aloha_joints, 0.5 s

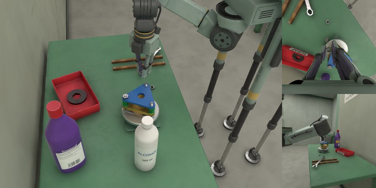R joints 48 106 -64 114 -64 106 -143, 605 86 169, 0 0 -100, -60 80 0, 17. Torso joints 512. Base. Camera 847 765 816, -22 -64 -73, -95 31 2
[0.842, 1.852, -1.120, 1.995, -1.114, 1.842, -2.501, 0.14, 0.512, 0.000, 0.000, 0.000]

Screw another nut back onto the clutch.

[0.782, 1.847, -1.146, 2.016, -1.128, 1.816, -2.865, 0.10, 0.512, 0.000, 0.000, 0.000]
